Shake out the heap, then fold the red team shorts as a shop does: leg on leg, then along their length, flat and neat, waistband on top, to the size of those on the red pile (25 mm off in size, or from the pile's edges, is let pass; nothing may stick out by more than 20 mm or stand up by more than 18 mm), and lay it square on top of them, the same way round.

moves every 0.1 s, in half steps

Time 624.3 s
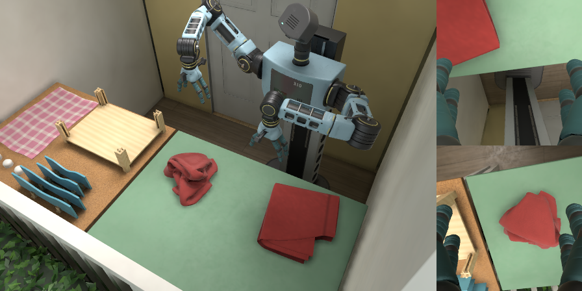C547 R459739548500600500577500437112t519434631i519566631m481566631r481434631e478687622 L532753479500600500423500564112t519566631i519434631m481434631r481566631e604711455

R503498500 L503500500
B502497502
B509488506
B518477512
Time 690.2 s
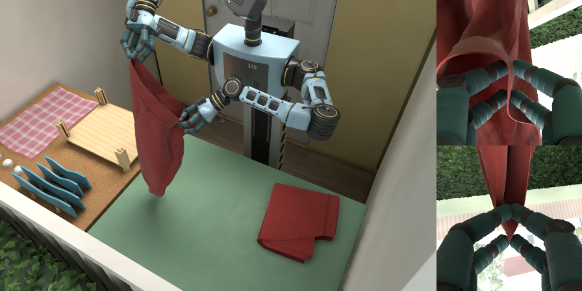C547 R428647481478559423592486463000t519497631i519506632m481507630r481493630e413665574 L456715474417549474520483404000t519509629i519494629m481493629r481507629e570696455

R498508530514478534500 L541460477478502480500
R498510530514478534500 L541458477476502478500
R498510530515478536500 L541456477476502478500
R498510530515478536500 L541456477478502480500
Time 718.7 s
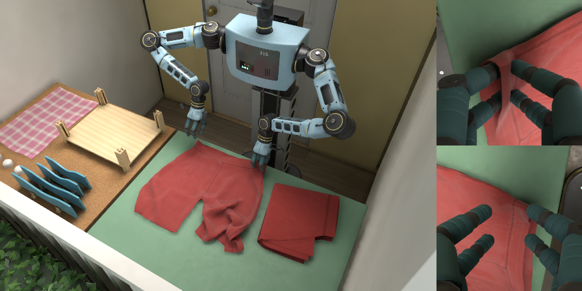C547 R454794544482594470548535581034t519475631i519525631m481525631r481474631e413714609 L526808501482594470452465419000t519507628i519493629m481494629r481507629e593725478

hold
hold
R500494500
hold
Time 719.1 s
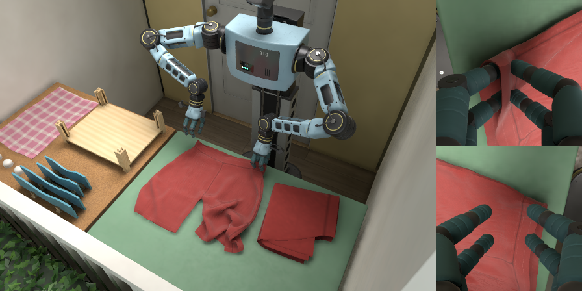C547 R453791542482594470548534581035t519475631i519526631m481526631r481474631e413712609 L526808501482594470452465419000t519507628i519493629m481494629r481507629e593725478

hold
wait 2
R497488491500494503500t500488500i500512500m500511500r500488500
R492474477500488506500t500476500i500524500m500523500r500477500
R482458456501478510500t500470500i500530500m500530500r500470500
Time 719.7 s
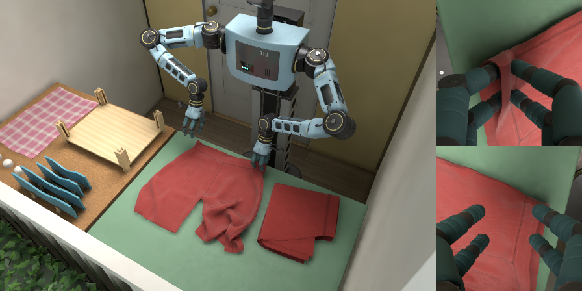C547 R453789541482594470546535582056t519463632i519535632m481535632r481465631e413711609 L526808501482594470452465419000t519507628i519493629m481494629r481507629e593725478

R476444437501472513500
R469432422501464516500
R466424410501460518500
R462422406501456521500e499460453 Le500500500
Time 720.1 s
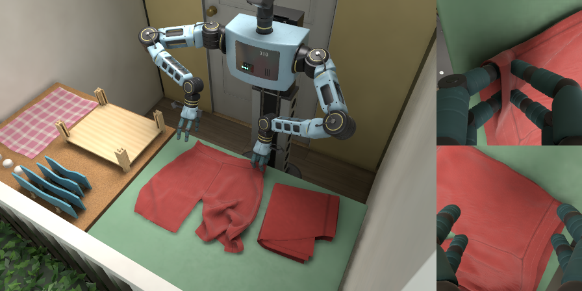C547 R448780530480593468528537589098t519442631i519557632m481557631r481443631e412707604 L526808501482594470452465419000t519507628i519493629m481494629r481507629e593725478

R463424405501454521500e502456448
R465428406501456524500r500499500e504460446
R466434408500456525500e507466446
R469438410500458528500
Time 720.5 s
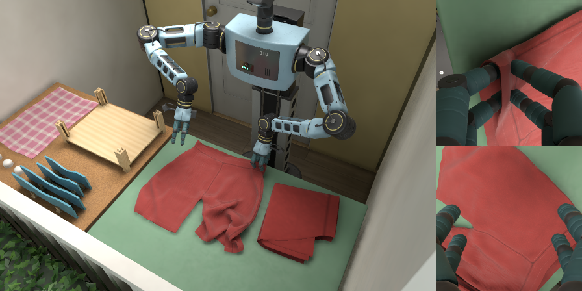C547 R442769515478591464502537593099t519442631i519557631m481557631r481442631e413701596 L526808501482594470452465419000t519507628i519493629m481494629r481507629e593725478

R468438412500458528500
R469440413501458530500
R469440413501458530500
R470442415501458530500
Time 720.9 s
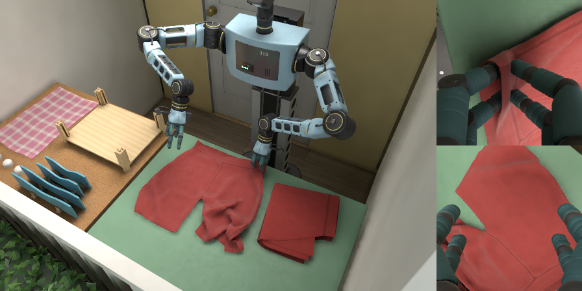C547 R437760501473587459475535590099t519442631i519557631m481557631r481442631e414697588 L526808501482594470452465419000t519507628i519493629m481494629r481507629e593725478

R470444417501458530500
R472448419501458530500
R472448419500458528500e518476458
R473450420498458530500
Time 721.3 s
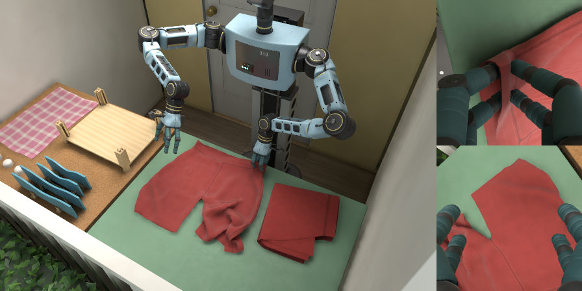C547 R432752487470583453450528582099t519442631i519557631m481557631r481442631e417694581 L526808501482594470452465419000t519507628i519493629m481494629r481507629e593725478

R474452422498460530500
R476456423499460531500
R474458425501458530500
R476462426501458530500
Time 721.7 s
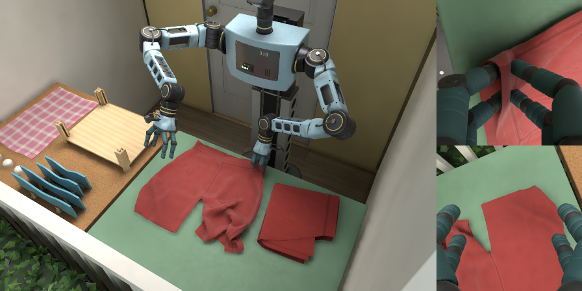C547 R428745474468579447430518569099t519442631i519557631m481557631r481442631e420691575 L526808501482594470452465419000t519507628i519493629m481494629r481507629e593725478

R477464430501458530500
R481470435500462528500
R484474443500464525500
R487482455500472520500
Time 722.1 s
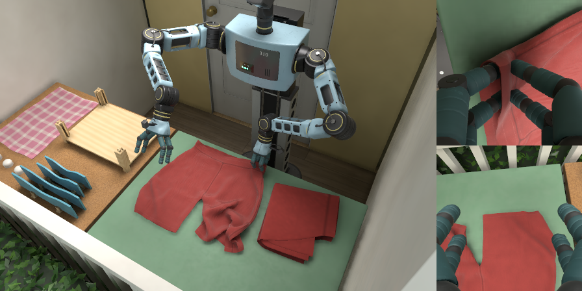C547 R425740463469574441415506552099t519442631i519557631m481557631r481442631e422690570 L526808501482594470452465419000t519507628i519493629m481494629r481507629e593725478

R489486466498478516500
R495492480498486510500
hold
hold
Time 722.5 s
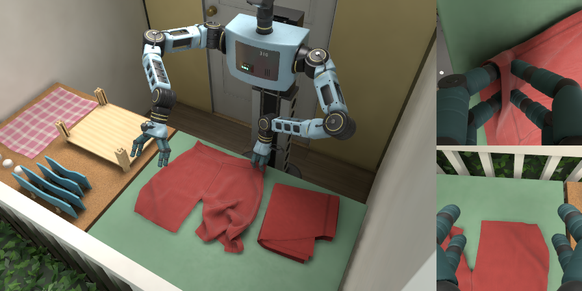C547 R423738459470572438410500543099t519442631i519557631m481557631r481442631e424690568 L526808501482594470452465419000t519507628i519493629m481494629r481507629e593725478

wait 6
R500500503
hold
hold
L499500504
L498500507 B501501501
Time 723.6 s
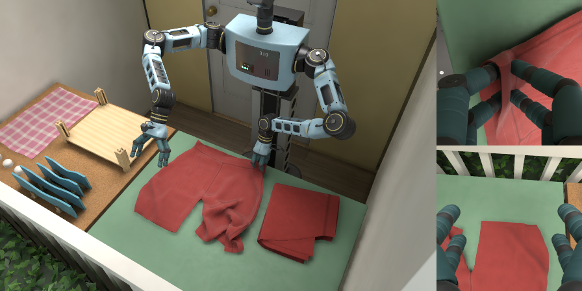C547 R423738459470572437410500543099t519442631i519557631m481557631r481442631e423690568 L526808501482594470452466419000t519507628i519493629m481494629r481507629e593725478

L494500511 B503503502
R501498501 L493498515 B504505503
L490500518500502500500 B505507504
L487498524 B507508505
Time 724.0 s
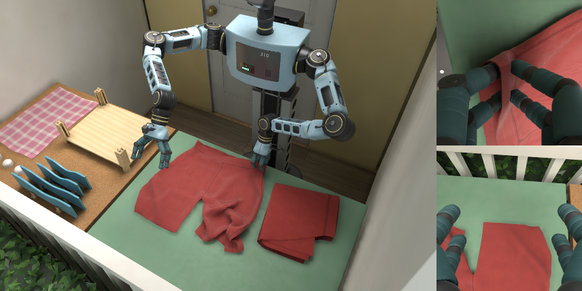C547 R425738456471572437409500542099t519442631i519557631m481557631r481442631e425690565 L526808500483594470452466419000t519507628i519493629m481494629r481507629e593726476

L485498531500504500500e466508499 B508509505
L482500534 B509510506
L480500539500504500500 B509511507
L477500542 B510511507
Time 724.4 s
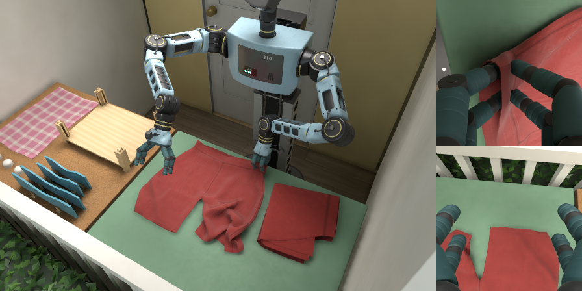C547 R429738448472572437409500541099t519442631i519557631m481557631r481442631e427690558 L526808500483594470452465419000t519507628i519493629m481494629r481507629e591728472

L477498542500504500500 B510512507
L475498543501504501500 B511513508
L477500545500504500500 B511513508
L475500546501504501500 B511512508
